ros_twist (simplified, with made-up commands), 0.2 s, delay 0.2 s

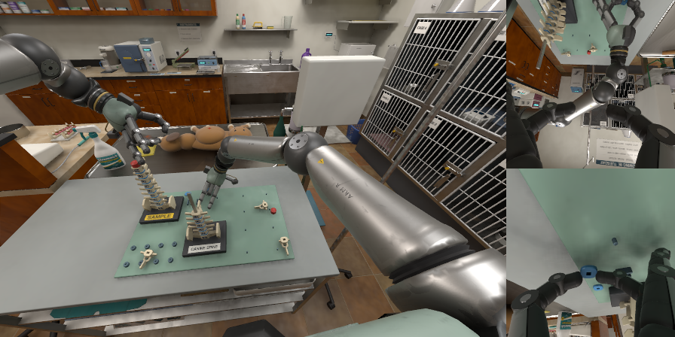R 688 95 29, 6 45 -89, -98 21 4, 16, tips 0 -20 130, 23 90 139, 0 14 132, -23 89 139. L 614 167 368, -15 -76 -64, 98 -19 -1, 39, tips 0 29 128, 23 -102 129, 0 -27 130, -23 -103 129. Base. Camera 139 -13 634, 73 -14 -67, -18 -98 0

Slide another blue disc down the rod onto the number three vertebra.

right_twist: {linear: {x: -0.117, y: -0.087, z: 0.241}, angular: {x: -0.15, y: 0.03, z: 0.14}}
right_gripper: {position: 0.002}
right_thumb: {thumb_x: 0.000, thumb_y: -0.007, thumb_z: 0.002}
right_index: {index_x: 0.000, index_y: 0.010, index_z: -0.005}
right_middle: {middle_x: 0.000, middle_y: 0.000, middle_z: 0.000}
right_ring: {ring_x: 0.000, ring_y: 0.008, ring_z: -0.007}
left_twist: {linear: {x: -0.004, y: -0.002, z: 0.003}, angular: {x: 0.00, y: 0.00, z: 0.00}}
left_gripper: {position: 0.039}
left_thumb: {thumb_x: 0.000, thumb_y: 0.000, thumb_z: 0.000}
left_index: {index_x: 0.000, index_y: 0.000, index_z: 0.000}
left_middle: {middle_x: 0.000, middle_y: 0.000, middle_z: 0.000}
left_ring: {ring_x: 0.000, ring_y: 0.000, ring_z: 0.000}
cmd_vel: {linear: {x: 0.000, y: 0.000}, angular: {z: 0.00}}
